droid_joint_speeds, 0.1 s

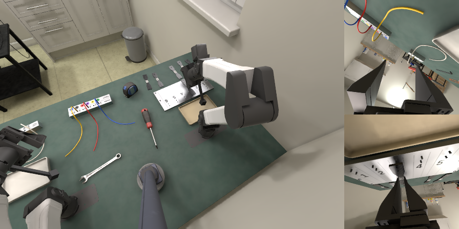R joints -17 -27 149 22 80 -15, 300 -357 38, 60 -1 -80, 0 100 -2, 13. L joints -19 -58 152 30 70 12, 281 306 119, 84 -7 -54, -16 92 -36, 75. Camera -102 -33 629, 44 -24 -87, -49 -87 0

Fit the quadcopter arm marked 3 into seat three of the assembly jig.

[0.00, 0.01, 0.06, -0.05, 0.00, 0.00, 0.97, 0.00, 0.00, 0.00, 0.00, 0.00, 0.00, 0.00]
